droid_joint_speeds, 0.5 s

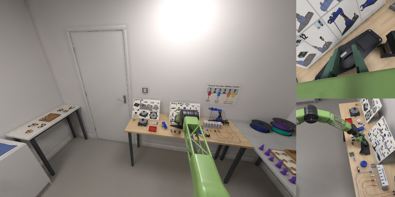R joints -3 77 56 102 -21 98, 1265 -30 52, 64 -32 -69, -44 -90 0, 34. Torso joints 816. Base. Camera 30 211 970, 89 16 -42, 18 -98 0

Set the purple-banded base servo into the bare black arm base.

[0.00, 0.02, -0.01, -0.02, 0.00, 0.02, 1.00, 0.000, 0.000, 0.000, 0.000]
